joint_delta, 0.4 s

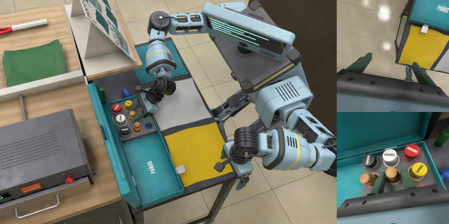R joints 131 14 -103 96 49 -74 -88, 632 -6 48, 71 2 -70, 2 -100 0, 40. L joints 25 114 29 106 119 -101 27, 406 439 229, 0 0 -100, 0 -100 0, 110. Torso joints 306. Base. Camera 819 783 1278, -23 -51 -83, -94 35 5

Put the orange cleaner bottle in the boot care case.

R533515524565529451517500 B500500500
